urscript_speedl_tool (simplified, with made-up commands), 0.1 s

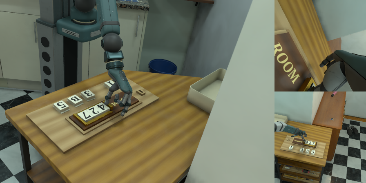R -1 606 783, -28 91 -32, 76 1 -65, 44, tips 15 7 125, 15 89 126, 6 43 74. Camera 660, 8 56 83, 99 -14 0

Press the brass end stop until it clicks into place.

speedl(in_tool([0.001, 0.007, -0.033, -0.01, 0.00, -0.01]), a=5)
rq_move(131)
set_thumb([0.000, 0.000, 0.000])
set_index([0.000, 0.000, 0.000])
set_middle([0.000, 0.000, 0.000])
